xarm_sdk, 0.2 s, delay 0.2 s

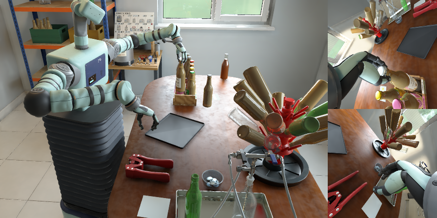R 471 -239 278, 0 -1 -100, 94 34 0, 30, tips 12 18 104, 20 61 105, 5 61 106. L 401 518 307, 0 0 -100, -85 53 0, 20, tips 12 -22 104, 20 -55 106, 4 -56 105. Base. Camera 845 -1116 899, -28 82 -49, 95 32 0
right.set_servo_cartesian([470.7, -239.1, 277.5, 180.0, 0.4, 110.0])
right.set_gripper_position(318)
right.move_thumb(12.4, 17.9, 104.4)
right.move_index(20.5, 60.7, 105.2)
right.move_middle(5.0, 60.7, 105.7)
left.set_servo_cartesian([400.5, 518.3, 306.8, -179.8, -0.2, -122.2])
left.set_gripper_position(214)
left.move_thumb(12.1, -22.3, 104.4)
left.move_index(20.2, -54.7, 105.8)
left.move_middle(4.4, -55.7, 105.0)
base.move(0.0, 0.0, 0.0)

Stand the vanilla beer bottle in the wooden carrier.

right.set_servo_cartesian([470.4, -239.3, 277.6, 180.0, 0.3, 110.0])
right.set_gripper_position(320)
right.move_thumb(12.1, 18.4, 104.1)
right.move_index(20.2, 60.0, 105.3)
right.move_middle(5.0, 60.0, 105.4)
left.set_servo_cartesian([400.2, 518.0, 262.0, -179.9, 0.1, -121.8])
left.set_gripper_position(62)
left.move_thumb(14.7, -43.0, 97.5)
left.move_index(18.2, -42.3, 101.9)
left.move_middle(4.4, -46.3, 101.2)
base.move(0.0, 0.1, 0.0)
